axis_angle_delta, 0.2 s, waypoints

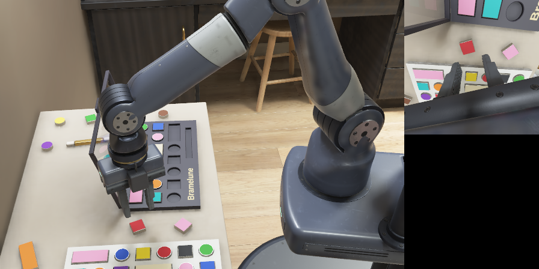R 461 213 73, -4 5 -100, -84 -54 1, 37. Base. Camera 252 829 781, 10 -76 -64, -99 -13 -1

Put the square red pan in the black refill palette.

position: 0.8 -0.4 -1.8; rotation: -0.68 -0.53 -0.51 3.9
